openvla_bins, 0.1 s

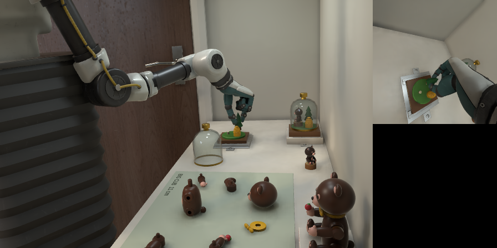R 166 -15 1184, 11 96 26, 84 -22 49, 6, tips 15 32 124, 16 61 124, 7 45 63, -10 43 56, -22 42 51. Base. Camera 371, -9 -96 -25

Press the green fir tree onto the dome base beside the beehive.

128 128 128 128 128 128 1 128 128 128 128 128 128 128 128 128 128 128 128 128 128 128 128 128 128
